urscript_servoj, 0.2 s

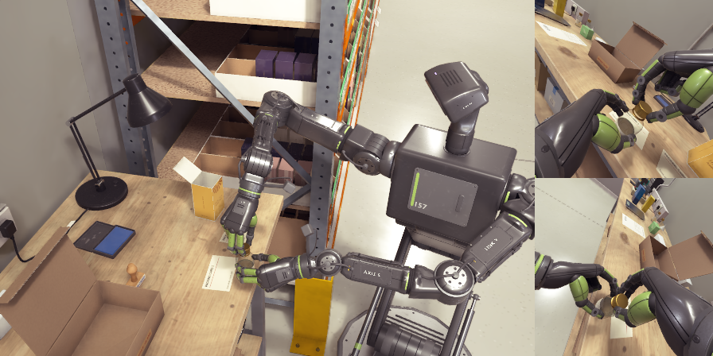R joints -10 105 16 112 88 -56 30, 454 -404 116, 0 1 -100, 100 1 0, 21, tips 16 28 124, 23 65 125, 6 64 125, -10 43 56, -22 42 50. L joints 68 -19 -84 60 27 -22 117, 457 -393 61, -20 -91 -36, -98 22 -1, 42, tips 15 -18 124, 24 -76 125, 7 -75 125, -10 -43 56, -22 -42 51. Torso joints 370. Camera 1252 143 1045, -69 -41 -59, -51 86 -1
servoj([-0.1787, 1.8387, 0.2714, 1.9470, 1.5444, -0.9690, 0.5258]) # right
rq_move(199) # right
set_thumb([0.016, 0.028, 0.124]) # right
set_index([0.023, 0.065, 0.125]) # right
set_middle([0.006, 0.064, 0.125]) # right
set_ring([-0.010, 0.043, 0.056]) # right
set_little([-0.022, 0.042, 0.050]) # right
servoj([1.1895, -0.3309, -1.4604, 1.0459, 0.4707, -0.3837, 2.0448]) # left
rq_move(144) # left
set_thumb([0.015, -0.018, 0.124]) # left
set_index([0.024, -0.076, 0.125]) # left
set_middle([0.007, -0.075, 0.125]) # left
set_ring([-0.010, -0.043, 0.056]) # left
set_little([-0.022, -0.042, 0.051]) # left
set_torso([0.370])

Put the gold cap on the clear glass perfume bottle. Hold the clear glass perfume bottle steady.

servoj([-0.2392, 1.9907, 0.2618, 2.0184, 1.3721, -1.0404, 1.1133]) # right
rq_move(239) # right
set_thumb([0.019, 0.055, 0.115]) # right
set_index([0.021, 0.049, 0.120]) # right
set_middle([0.005, 0.053, 0.120]) # right
set_little([-0.021, 0.042, 0.050]) # right
servoj([1.1880, -0.3314, -1.4619, 1.0446, 0.4691, -0.3835, 2.0438]) # left
rq_move(184) # left
set_thumb([0.016, -0.047, 0.116]) # left
set_index([0.022, -0.060, 0.122]) # left
set_middle([0.006, -0.062, 0.121]) # left
set_ring([-0.011, -0.043, 0.056]) # left
set_little([-0.021, -0.041, 0.051]) # left
